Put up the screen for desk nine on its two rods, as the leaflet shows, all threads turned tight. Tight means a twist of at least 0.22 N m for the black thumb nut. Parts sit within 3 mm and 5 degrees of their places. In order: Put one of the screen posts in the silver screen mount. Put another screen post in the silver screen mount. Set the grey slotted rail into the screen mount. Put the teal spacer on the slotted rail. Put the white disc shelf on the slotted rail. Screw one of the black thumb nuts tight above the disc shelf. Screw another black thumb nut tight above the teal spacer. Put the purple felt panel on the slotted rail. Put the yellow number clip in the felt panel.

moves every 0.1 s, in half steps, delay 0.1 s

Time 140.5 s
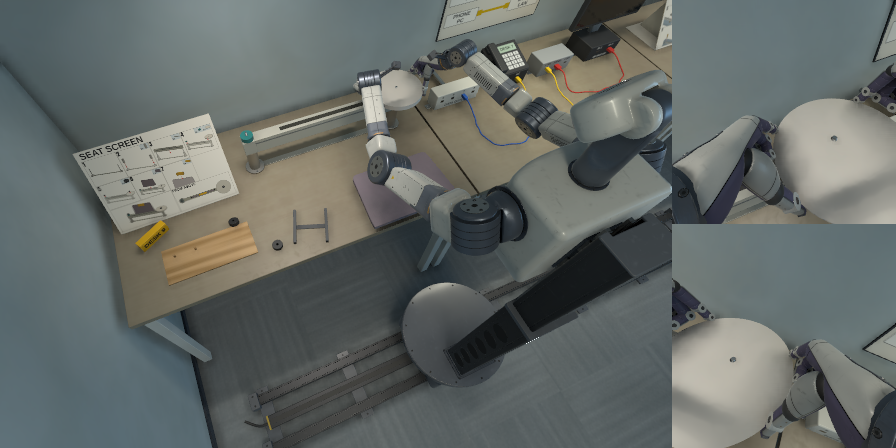C561 R579749541470595489463499593073t514488623i515607623m506543574r490540566l478539559e657715463 L540750526537591517539501408074t511513622i515393623m506456574r490459566l479461560e539714413

R482508491 L520508504
R485504492t514509503 L520504504t508495501
R488500493 L517500503t506495501
R494494496 L509494500t507496501i507516505
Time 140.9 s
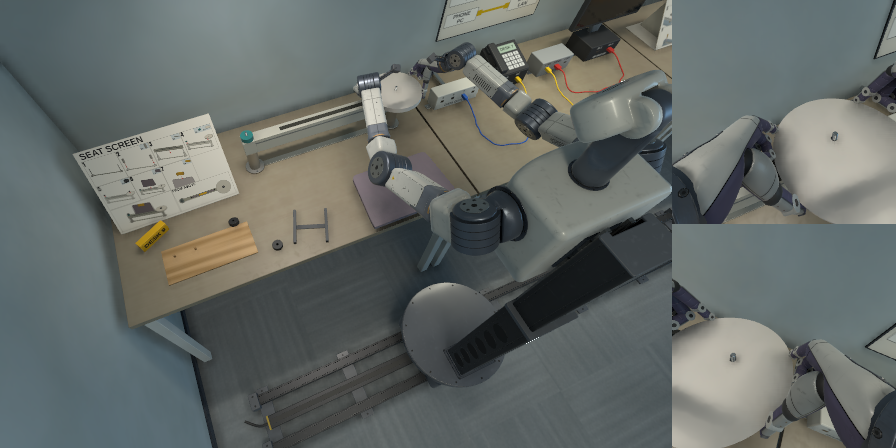C561 R579751541470595489463499593073t514488623i515607623m506543574r490540566l478539559e657716462 L540752526537591517539501408073t511513622i515392623m506456574r490459566l479461560e540715413

R500490500 L500492496t508496501
R508478503i503501499 L492478493
R513462505 L488464490
R515444504t508506501i501502498e516480515 L488448490i504511502
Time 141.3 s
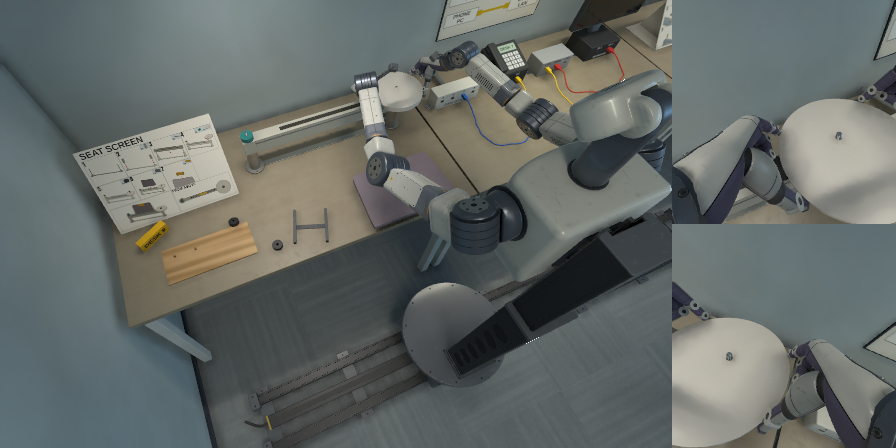C561 R581749542469595489463499593068t519492624i519605624m506543574r490540566l478539559e659716463 L537749525538591517538501408067t517510622i519400626m506456574r490459566l479461560e538715412

R513436505t504502500i497502499 L491438491t500500501
R512446506t492494498i496501499 L493444495t497502501i499501500
R506460504t490492498 L493460499t497503500i496489498
R501480502t491493498 L496480500i494487497
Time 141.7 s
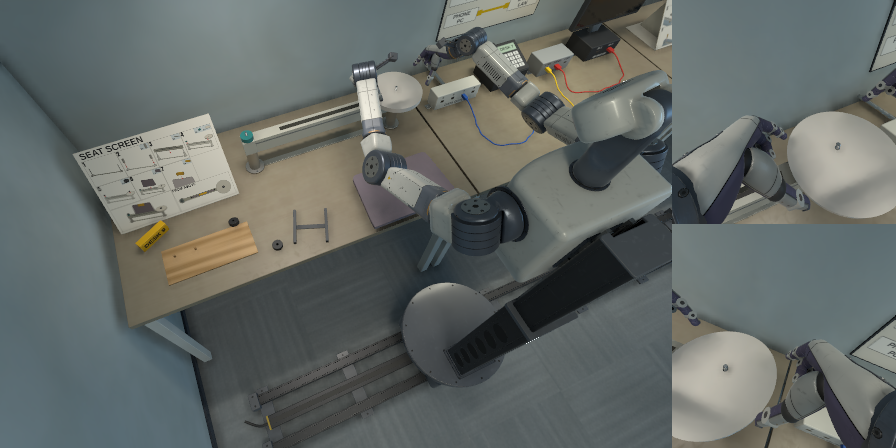C561 R584737543469594489463498593066t521493624i516603625m506543574r490540566l478539559e661712465 L536738523538591517537501407064t517511623i521407627m506456574r490459566l479461560e535712412

Lt499501500i495490497
R500498500
hold
hold
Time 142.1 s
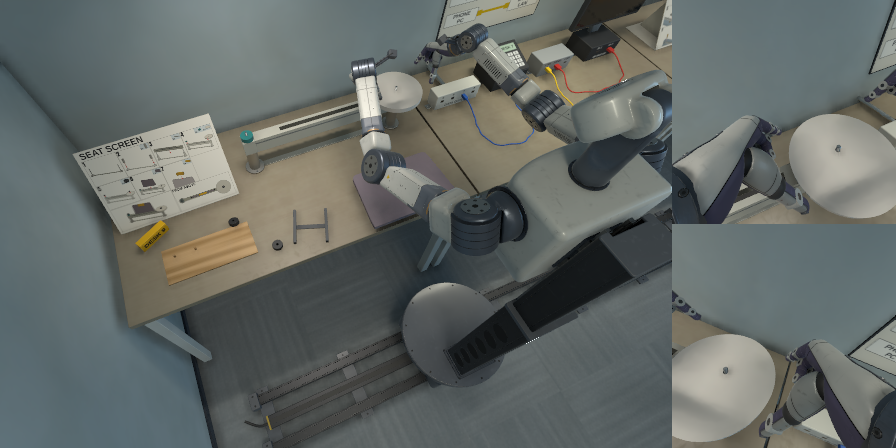C561 R583736543469594489463499593070t515488623i515601625m506543574r490540566l478539559e661711466 L535736523538591517537501407072t515512623i515395624m506456574r490459566l479461560e535711412

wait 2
B500503500
B500510500
B500519500
B500529500
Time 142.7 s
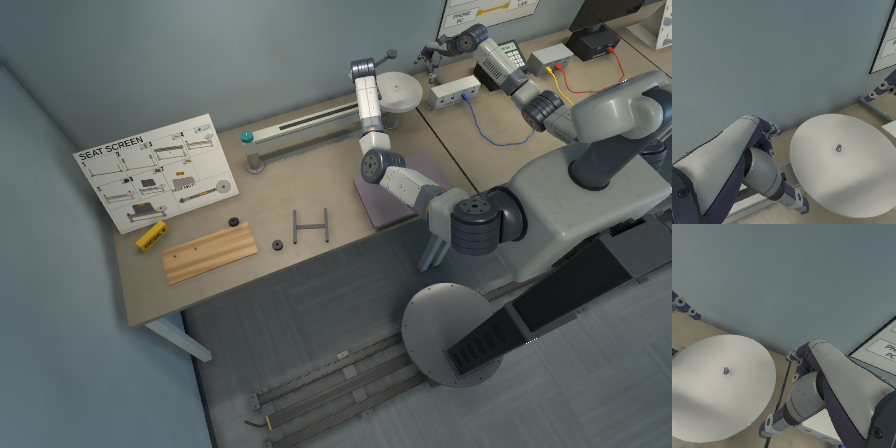C561 R583736543469594489463499593070t515488623i515601625m506543574r490540566l478539559e660711465 L535736523538591516537501407072t515512623i515394624m506456574r490459566l479461560e533711412

B500538500
B501546500
B501554500
B500559500
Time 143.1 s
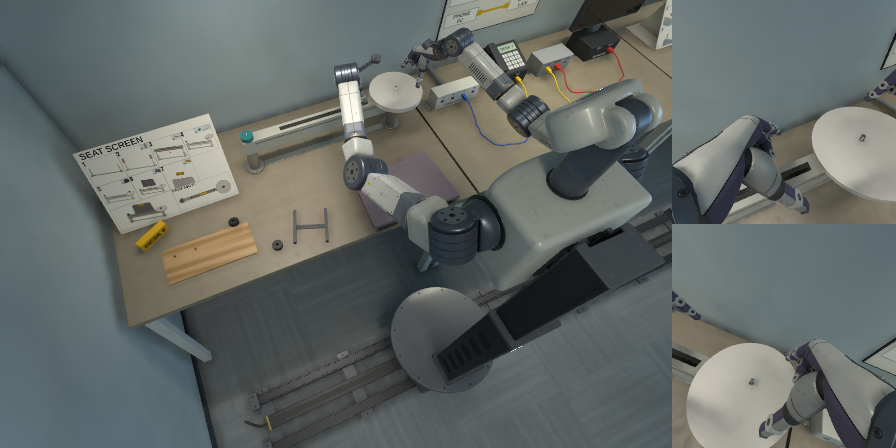C561 R568736537469594489463499593070t515488623i515601625m506543574r490540566l478539559e645711459 L520736517538591517537501407072t515512623i515394624m506456574r490459566l479461560e519711406

B500563500
B500567500
B500569500
B501569500
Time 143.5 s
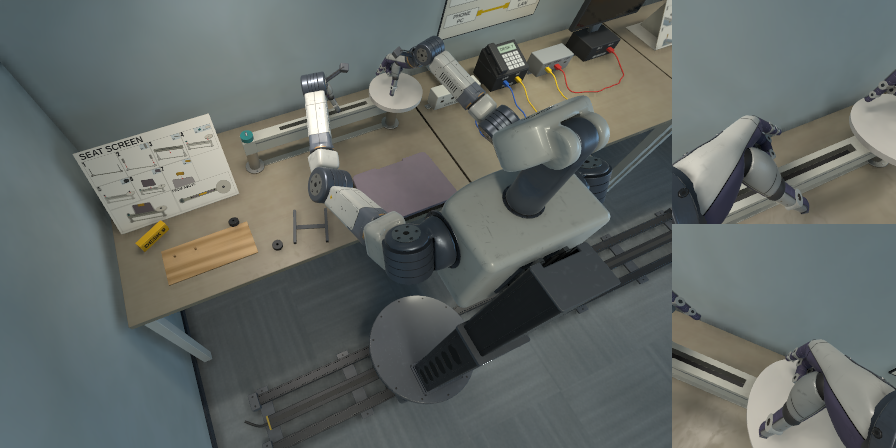C561 R543736526469594489463499593070t515488623i515601625m506543574r490540566l478539559e621711449 L495736506538591517537501407072t515512623i515394624m506456574r490459566l479461560e494711395

B501568500
B500567500
B500562500
B500556500
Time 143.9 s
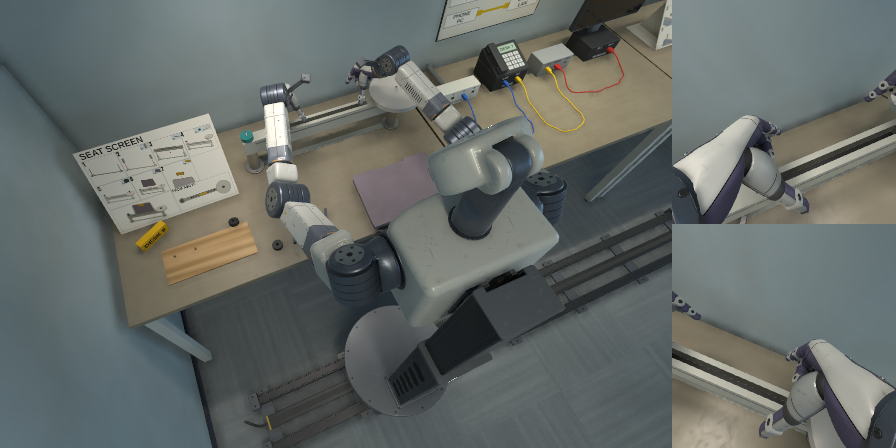C561 R515736515469594489463499593070t515488623i515601625m506543574r490540566l478539559e593711437 L467737495538591517537501407072t515512623i515394624m506456574r490459566l479461560e467711384

B500551500
B500544500
B500535500
B501526500
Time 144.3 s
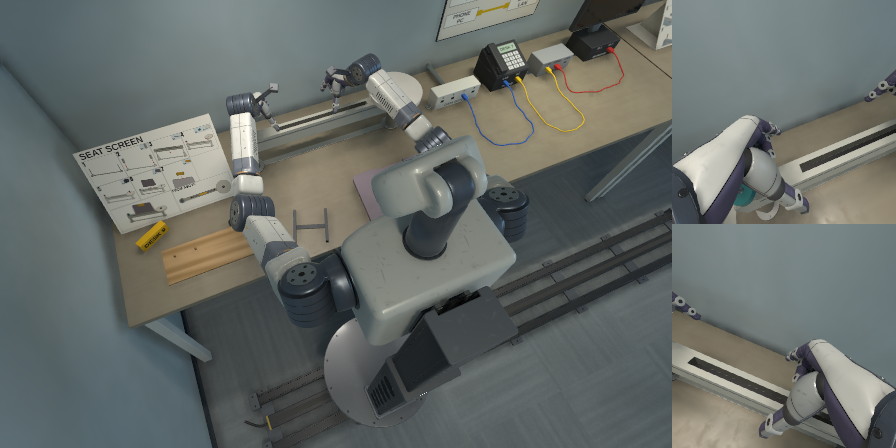C561 R494736506469594489463499593070t515488623i515601625m506543574r490540566l478539559e572711428 L446736486539591517537501407072t515512623i515394624m506456574r490459566l479461560e446711375

B500517500
B499508500
hold
hold
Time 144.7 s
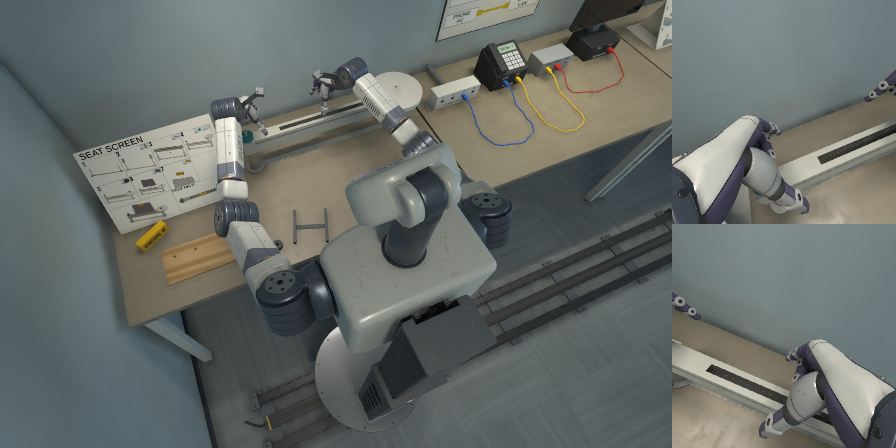C561 R487736502469594489463499593070t515488623i515601625m506543574r490540566l478539559e565711425 L438737482539591517537501407072t515512623i515394624m506456574r490459566l479461560e438711372

hold
hold
hold
hold
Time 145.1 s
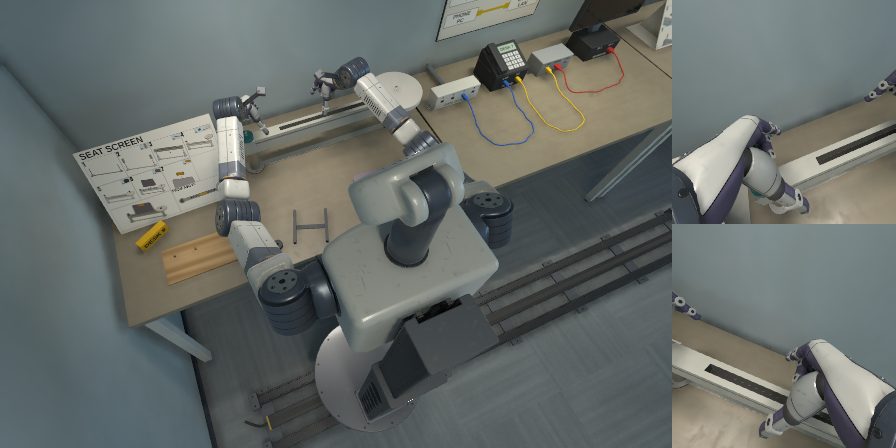C561 R487736503469594489463499593070t515488623i515601625m506543574r490540566l478539559e565711425 L439736483538591517537501407072t515512623i515394624m506456574r490459566l479461560e439711372

hold
hold
hold
hold
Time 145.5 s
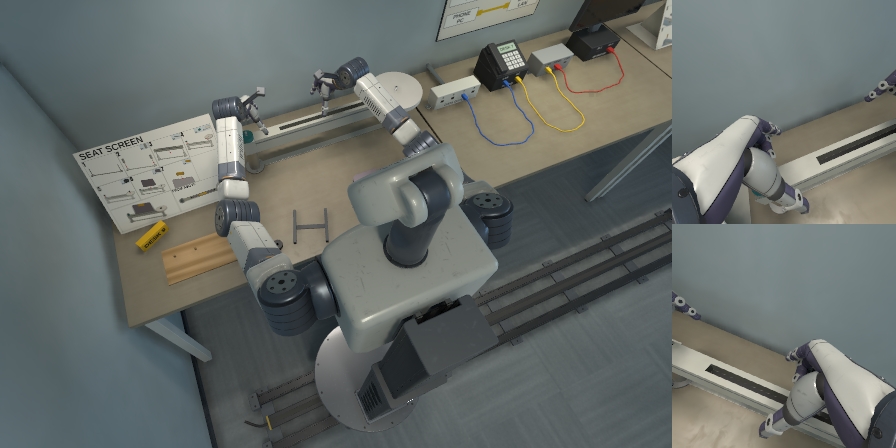C561 R487736503469594489463499593070t515488623i515601625m506543574r490540566l478539559e565711425 L439736483538591517537501407072t515512623i515394624m506456574r490459566l479461560e438711372

Ri502505499m500500508
Ri505505499m499509529
Ri507504499m499537546
Ri506501500m500560540
Rm501545521
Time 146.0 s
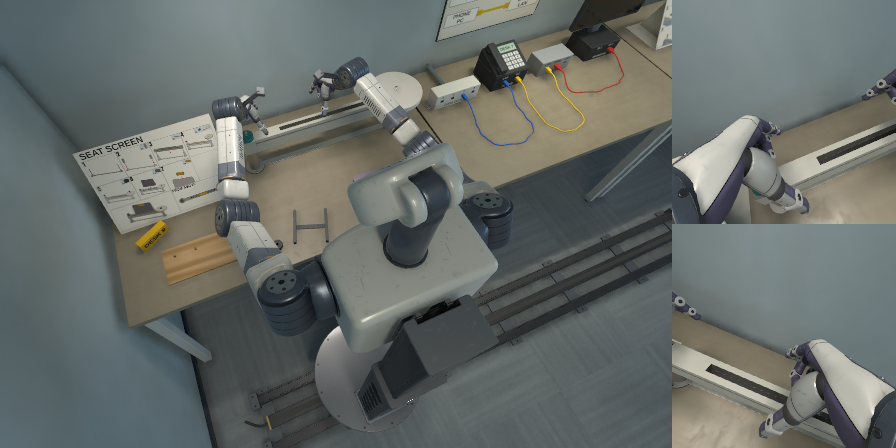C561 R487736503469594489463499593077t515488623i520606624m505553605r490540566l478539559e565711425 L439736483538591517537501407072t515512623i515394624m506456574r490459566l479461560e438711372

Rm501526503
Rm501511499
hold
hold
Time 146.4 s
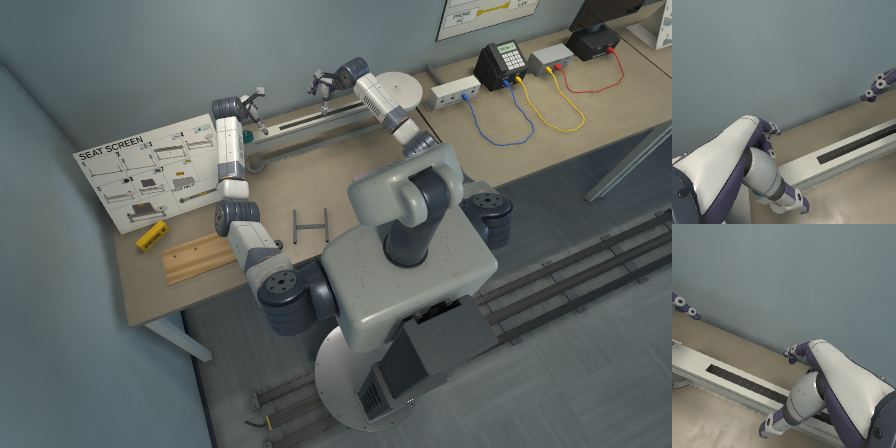C561 R487736503469594489463499593096t515488623i523605624m506602625r490540566l478539559e565711425 L439736483538591517537501407072t515512623i515394624m506456574r490459566l479461560e438711372

Lm500500501
Li503500500m499499512
Li506500500m499491532
Li507499500m499462546
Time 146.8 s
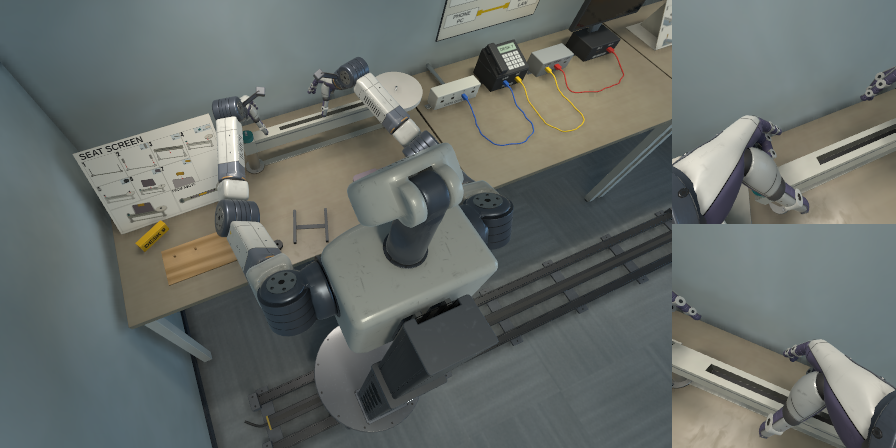C561 R487736503469594489463499593096t515488623i523605624m507606625r490540566l478539559e565711425 L439736483538591517537501407071t515512623i517395624m506457582r490459566l479461560e438711372

Li505499500m501441537
Lm501456518
Lm501475502
Li501500500m500489499
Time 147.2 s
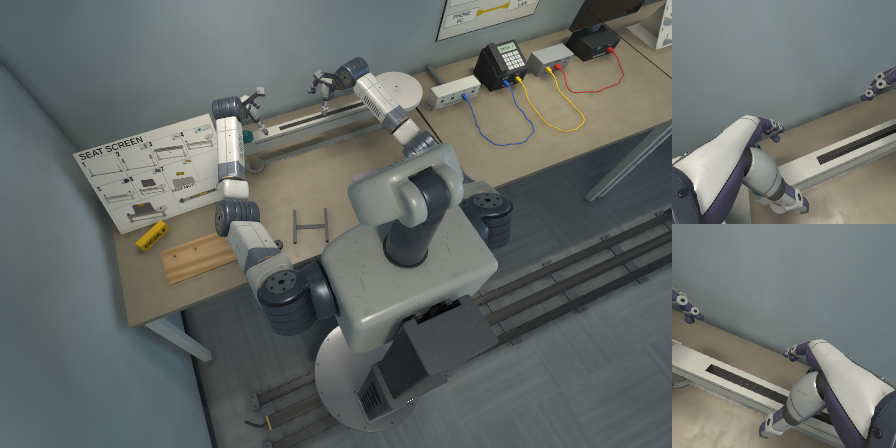C561 R487736503469594489463499593096t515488623i523605624m507606625r490540566l478539559e565711425 L439736483538591517537501407096t515512623i523394624m506403626r490459566l479461560e438711372

hold
Lm500496500
R498502496t500516502i500489501m500489500 L498500496501500502500t500485501i500515501m500512500
R494504487502498499500t500517502i500488501m500487500 L493500486502500504500t500484501i500516501m500512500
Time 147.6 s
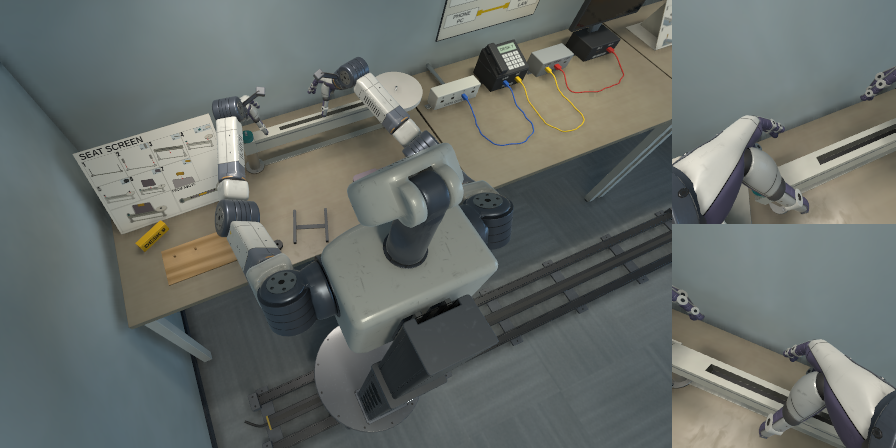C561 R487736503469594489463499593096t515488623i523605625m507605625r490540566l478539559e565711425 L439736483538591517537501407096t515512623i524395624m506394625r490459566l479461560e438711372

R488510470504496498500t500515501i500488500m500488500 L484500468504500509500t500486501i500514501m500512500
R479516448503492496500t500510499i500490499m500488500 L472498447507502514500t500488500i500512500m500512500
R470526428504488494500t500510499i500489500m500488500 L462496425510502520500t500493500i500511500m500512500
R460532408506486495500t500506500i500489500m500489500 L454496405512502525500t500494500i500504500m500511500
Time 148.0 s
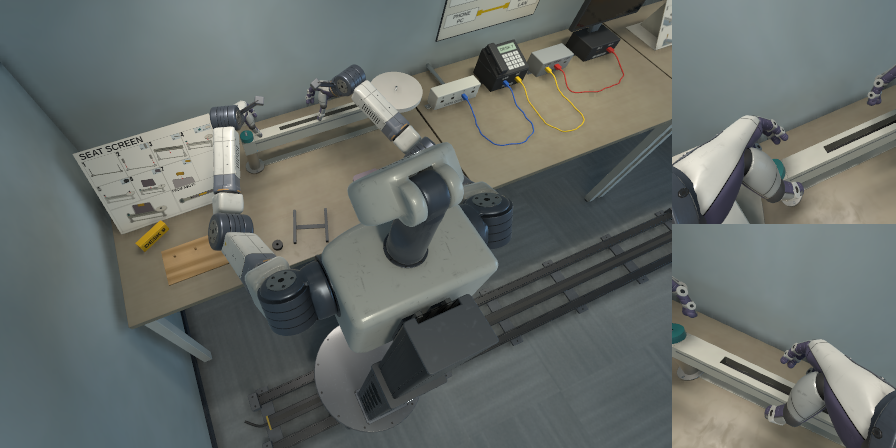C561 R484739494471595489459498591065t515508624i523588625m507588625r490540566l478539559e566715423 L434736474530593520536508407063t515492625i524415626m506412625r490459566l479461560e434717365

R457536397508484494500t500505500i500494500m500495500 L449496394515504531500t500496500i500503500m500505500
R456538390508482494500i500499500m500499500 L446496388516504532500t500496500i500502500m500503500
R458538389506480495500t500511499i500497500m500496499r500501499l501500499 L444490389513504527500t500499500i500502500
R462538389504480494500t500501500i500498500m500498500r500501500l501500500 L444482398510502520500t500492499i500505499m500506499r500500498l500500499
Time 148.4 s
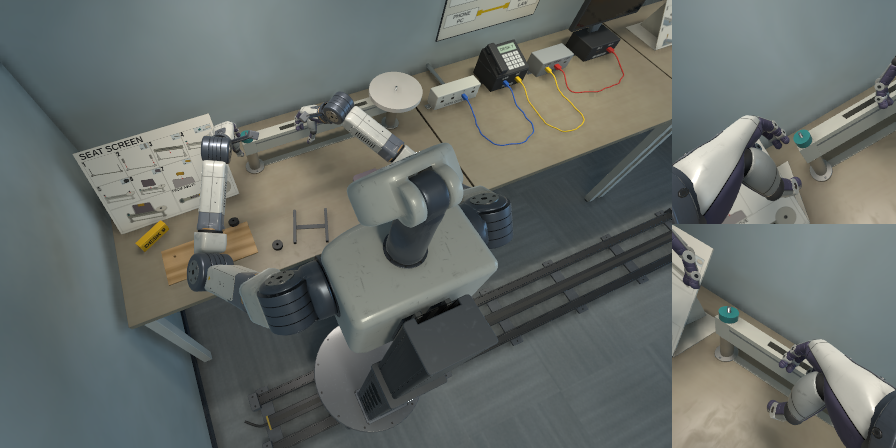C561 R475746472477597492448494585052t515514624i523581625m506581625r490540566l478539559e568726417 L423735452510595530531526408052t515487624i524420625m506420625r490459566l479461560e422728342

R463538391504478494500t500507500i500494500m500495500r500500499l501500499 L439468407504498509500t500497500i500502500m500502500r500501500l501500500
R465540390503478496500t500495501i500501500m500501501r500500501l500500501 L438452417498494496500t499500500i500499500m500499500
R467542390503476496500t500496500e501530470 L435436425492490484500t500503500r500500501l500500501
R468542389503476496500e500526473 L434424432488488475500t500502500
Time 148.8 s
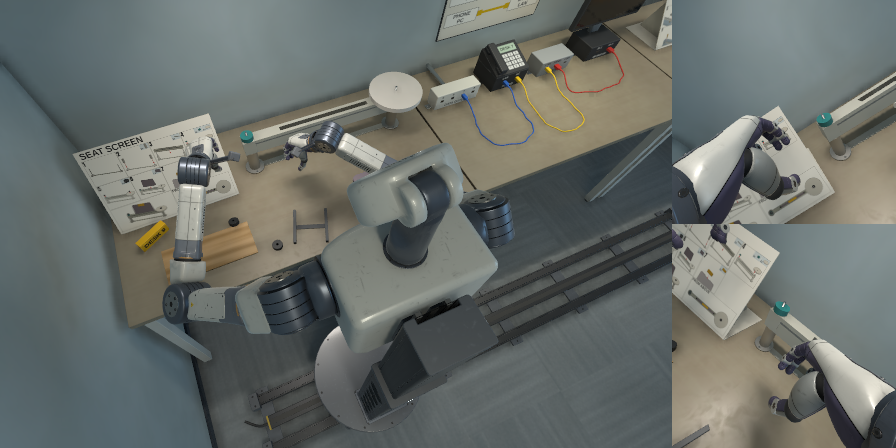C561 R468755448481598492435494576045t515518625i523577625m506578625r490540566l479539559e568735410 L410727432505594532532529410048t515484624i524421625m506422625r490460566l479461559e412727322

R468540389501476497500 L432416437485486469500
R470542388496474497500 L432414437483484466500
R471540390496474497500 L435420440484482468500
R472540391495474498500 L443436443485480474500
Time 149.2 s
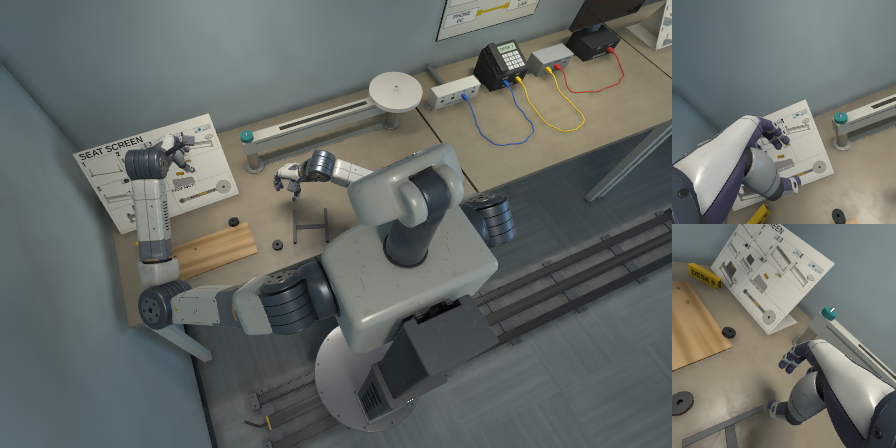C561 R461764424485598489422495562050t515514624i523579625m506579626r490541566l479539560e567740403 L396709418524594524547510412050t515486624i524420625m506421625r490460566l478461560e404716317

R474538395495476498500 L455458448482476482500
R476536405494478496500 L467484456479468493500
R479530419495482498500 L481506465476462501500
R486524440496486500500 L488522470475458508500
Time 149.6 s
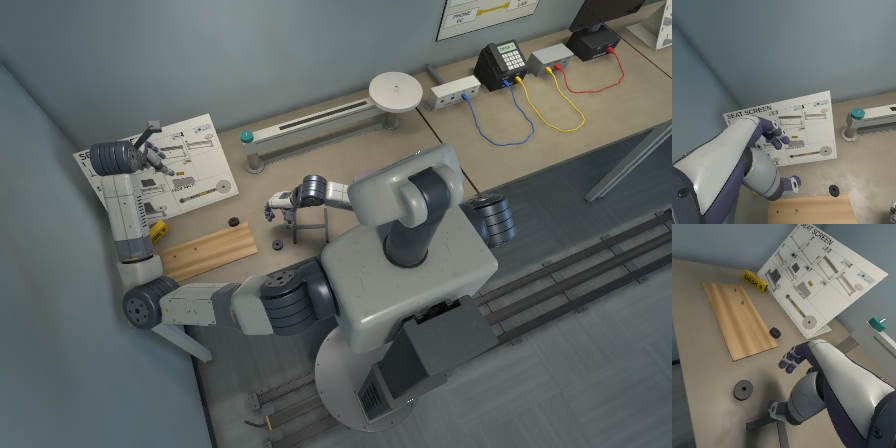C561 R456772402490598483412499548050t515514624i523579625m506579626r490541566l479539560e564745396 L387702407530594517565493424050t515486624i524420625m506421625r490460566l478461560e400707316

R492514461497490499500 L494532474475458512500
R497506484 L498534477477462513500
L498528481480468510500
L497522486484474508500e497490504
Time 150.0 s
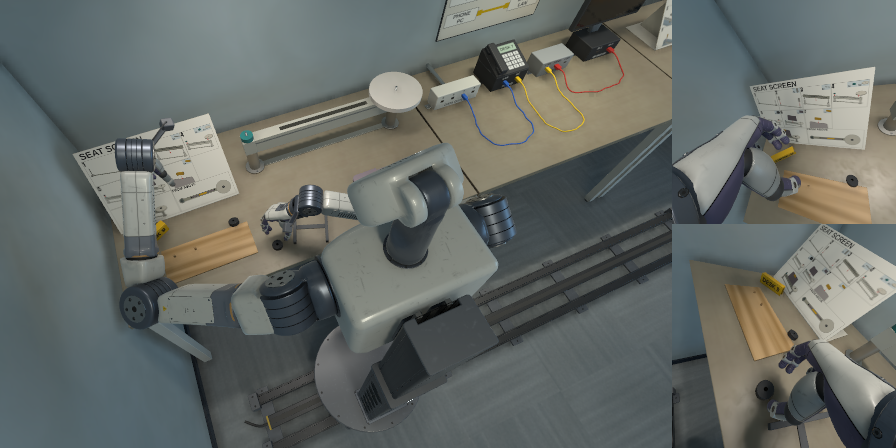C561 R454774395491598481409500543050t515514624i523579625m506579626r490541566l479539560e562746393 L386709401519598508585488448050t515486624i524420625m506421625r490460566l478461560e399705315

L497514490489484505500e495486498
Le496492497
hold
hold
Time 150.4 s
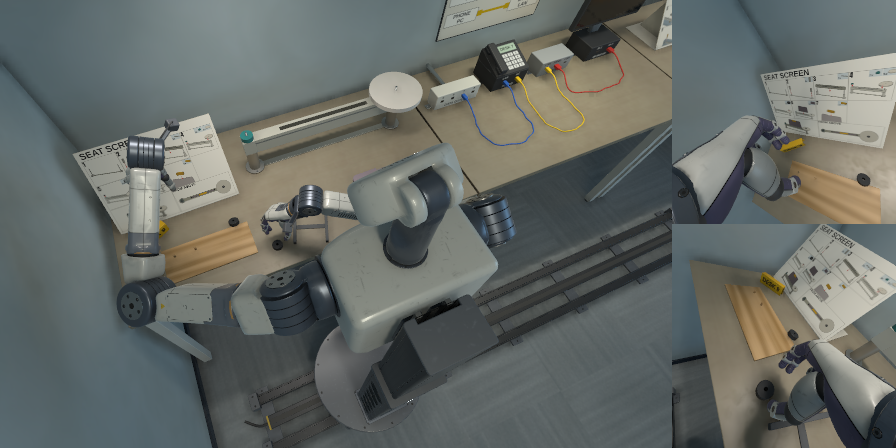C561 R454774395491598481409500543050t515514624i523579625m506579626r490541566l479539560e562746393 L385711399515599504590488458050t515486624i524420625m506421625r490460566l478461560e398704315

hold
R500508500
R498520496
R497534495
R497546493
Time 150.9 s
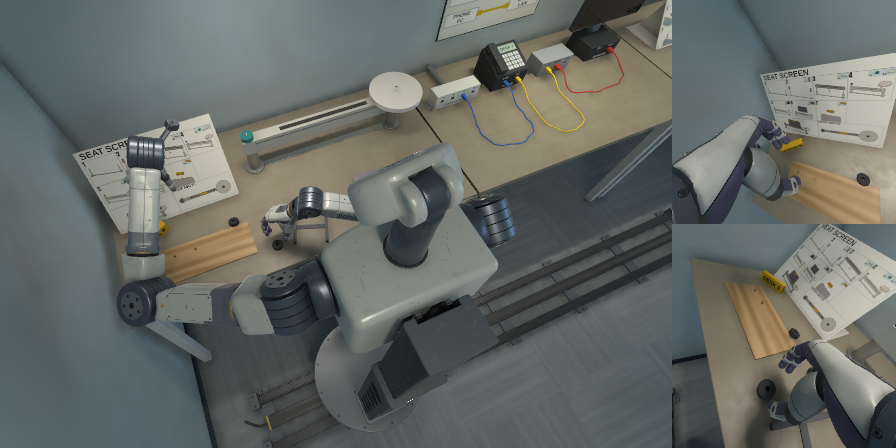C561 R454777394491598481409500543050t515514624i523579625m506579626r490541566l479539560e562747392 L385711399515599503590488458050t515486624i524420625m506421625r490460566l478461560e398704315

R497550493
R497548493
R497538493
R497526495
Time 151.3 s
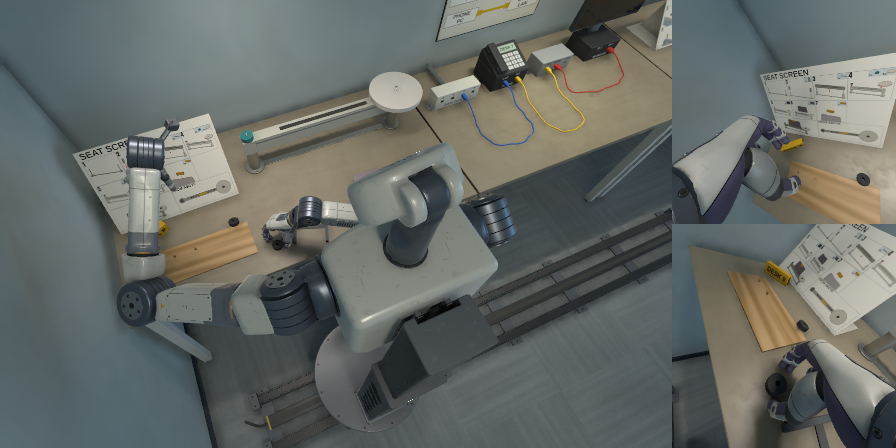C561 R453788393491598481409500543050t515514624i523579625m506579626r490541566l479539560e562749389 L385711399515599503590488457050t515486624i524420625m506421625r490460566l478461560e398704315

R499514498
hold
hold
Rt500507500i500494500m500495500
Rt500513500i500488500m500489500
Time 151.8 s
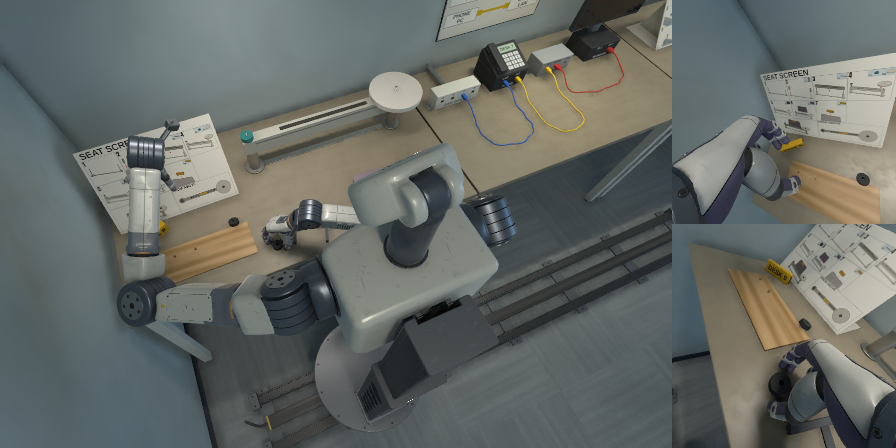C561 R453789392490598482410499543050t515514624i523579625m506578625r490541566l479539560e562749388 L385711399515599503590488457050t515486624i524420625m506421625r490460566l478461560e398704315

Ri500488500m500488500
Rt500511500i500489500m500489500
Rt501503499i500498499m499500500
Rt502515496i499494498m499496498r500500497l500500498
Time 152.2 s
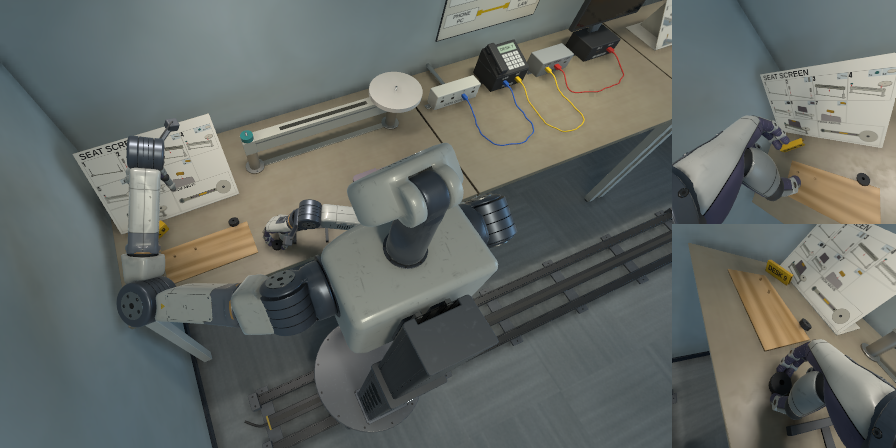C561 R453789392490598482409499542030t515524625i524569626m507569625r490541566l479539560e562749388 L385711399515599503590488457050t515486624i524420625m506421625r490460566l478461560e398704315

Rt503526491i498489496m499491496
R503506501t503527491i498487496m500489496r500500497l501500497
Rt503527491i498484496m500486496r500500497
Ri498483495r500500497l501501498
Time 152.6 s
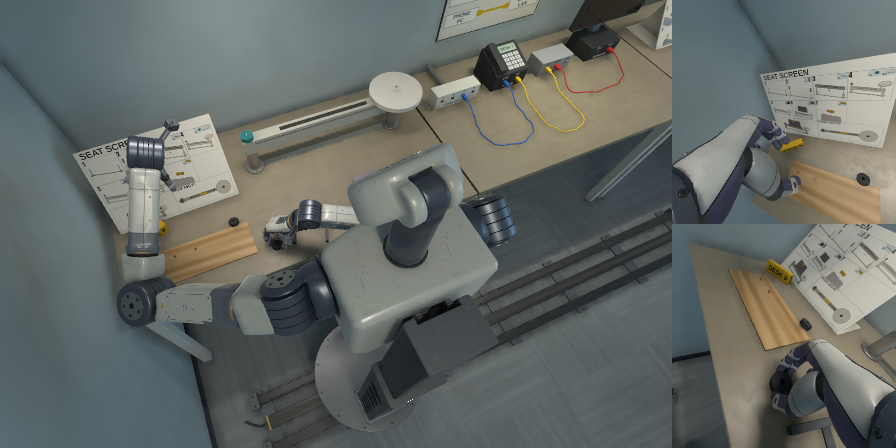C561 R453790392491598482409499542028t515527624i524569625m506570624r490540563l479539558e562749388 L385711399515599503590488457050t515486624i524420625m506421625r490460566l478461560e398704315

Rr500500497l500500498
Rr500500497l500500498
hold
Rm499488496r500501497l500501498
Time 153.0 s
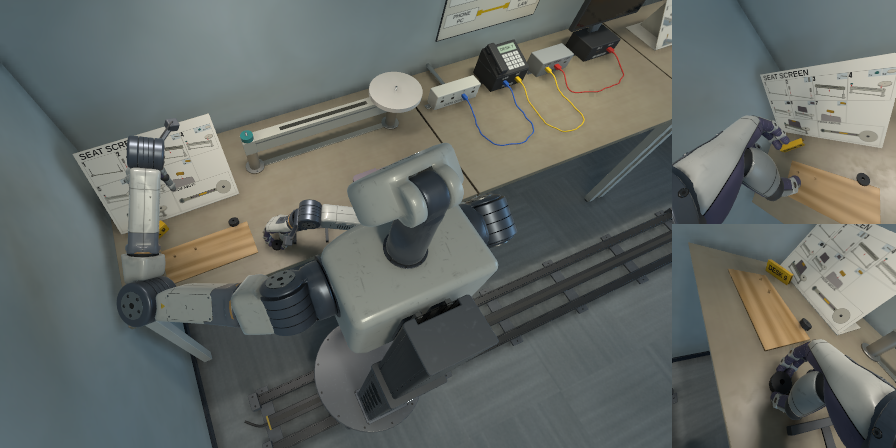C561 R453790392490598482409499542028t515526624i524568625m506569624r490540559l479540554e562749388 L385711399515599503590488457050t515486624i524420625m506421625r490460566l478461560e398704315

R503500501
R503494501
R503482501t502527490m500488496r499501499l500501498
R500470500t501520494i499488497m501492498r499501499e500492513
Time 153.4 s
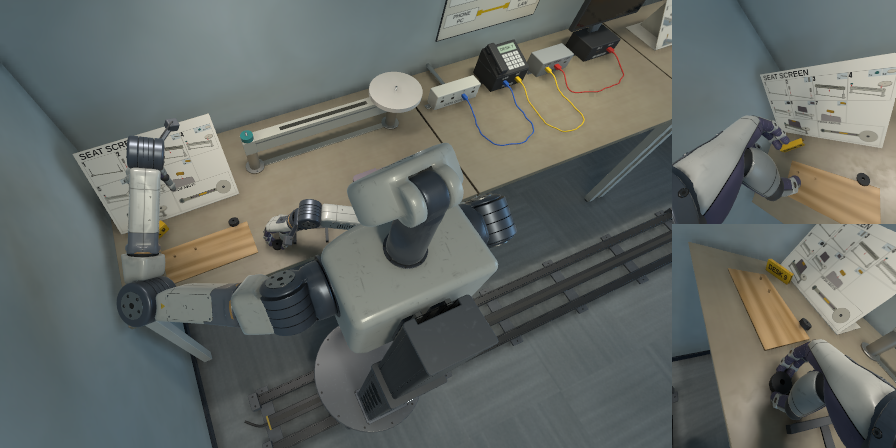C561 R453789392491598481409500543027t515526624i524568625m505569624r490541557l479541553e562749388 L385711399515599503590487457050t515486624i524420625m506421625r490460566l478461560e398704315

R500464500t501519495i499489498
R500462500i498489497r500501499
R500468500
R500476500
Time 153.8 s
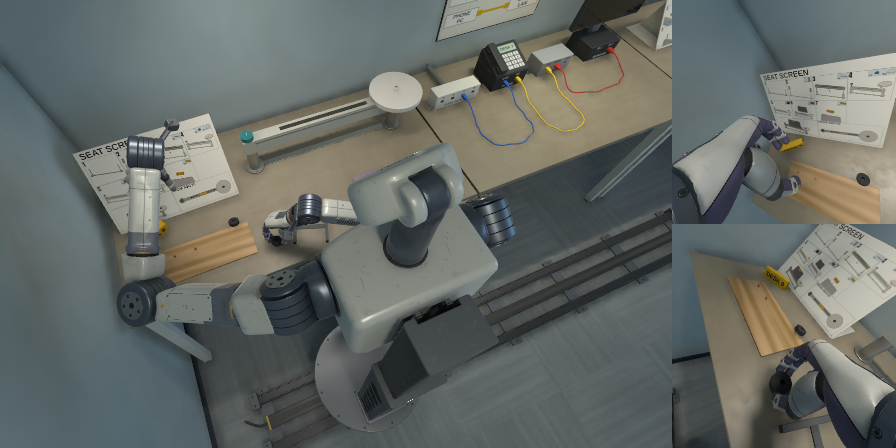C561 R453781392491598481410500543028t514526624i524568625m507569625r490542556l478542551e562748391 L385711399515599503590488457050t515486624i524420625m506421625r490460566l478461560e398704315

R500488500
hold
hold
Rt503520494 B500496500
B500484500
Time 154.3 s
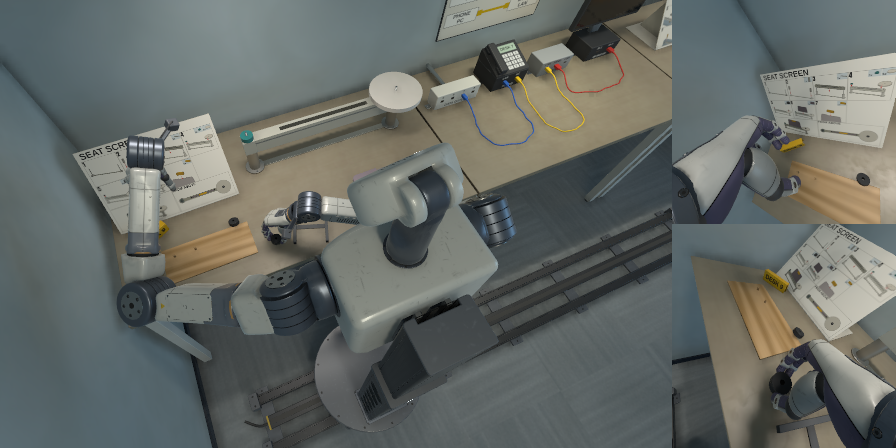C561 R453779392491598481410500543028t514525624i524568625m507569625r490543556l478542551e561747391 L385711399515599503590488457050t515486624i524420625m506421625r490460566l478461560e398704315

B500469500
R506498504 B500455500
B500447500
R505498502 B500445500
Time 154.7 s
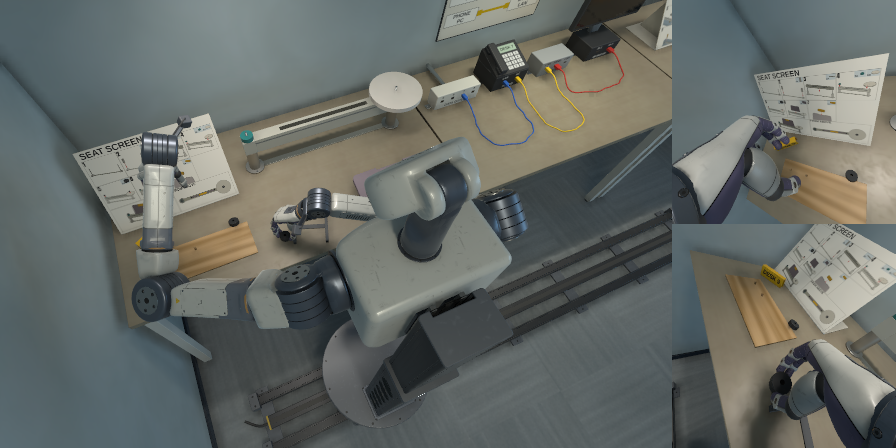C561 R463779397492598481409500543028t515526624i524568625m507569625r490543556l478542551e572747396 L395711403516599504590487457050t515486624i524420625m506421625r490460566l478461560e409704320

B500451500
B500463500
B500478500
hold
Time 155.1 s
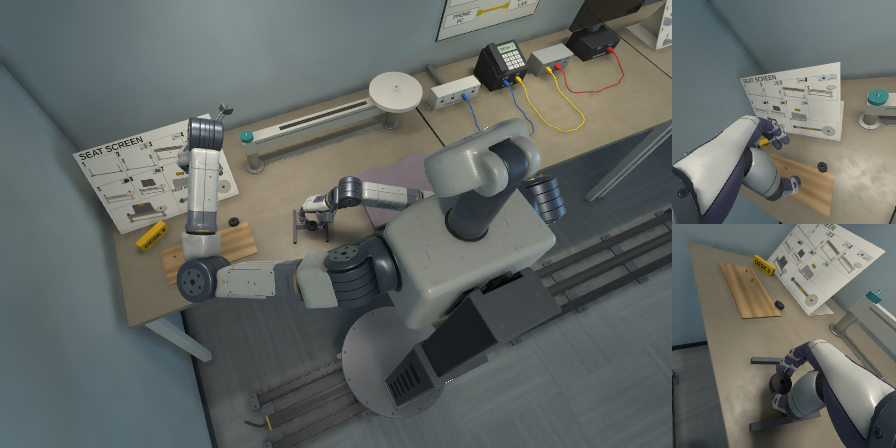C561 R485779406491598481410500543028t515526624i524568625m507569625r490543556l478542551e593747405 L417711413515599503590488457050t515486624i524420625m506421625r490460566l478461560e430704329

hold
hold
hold
hold
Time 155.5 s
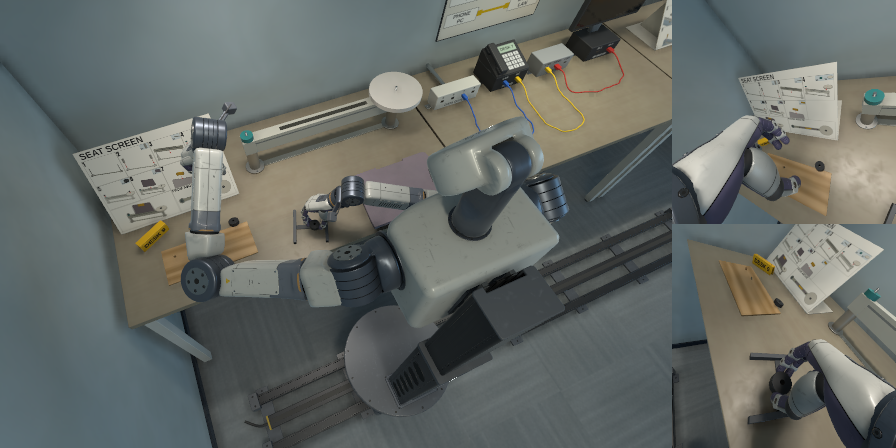C561 R484779406491598481409500543028t515526624i524568625m507569625r490543556l478542551e593747405 L416711412516599504590487458050t515486624i524420625m506421625r490460566l478461560e430704329

hold
hold
hold
hold
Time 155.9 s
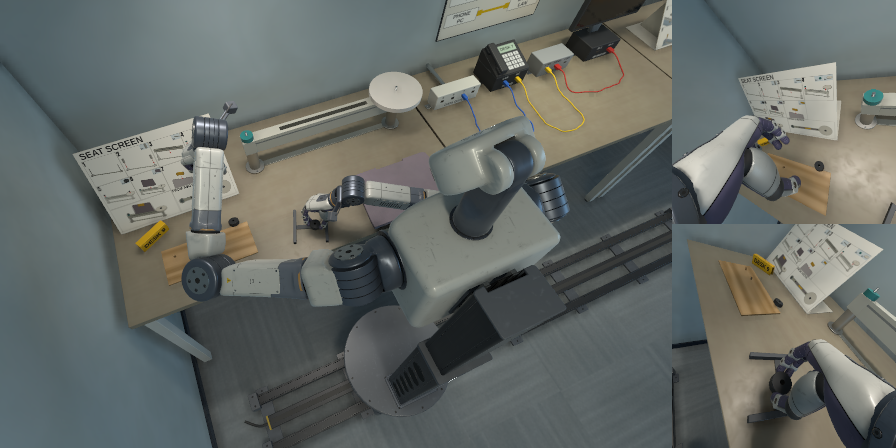C561 R485779406491598481410500543028t515526624i524568625m507569625r490543556l478542551e593747405 L417711412515599503590488457050t515486624i524420625m506421625r490460566l478461560e430704329

hold
L501510502500498500500
L498522501503496501500
L495544503503494501500
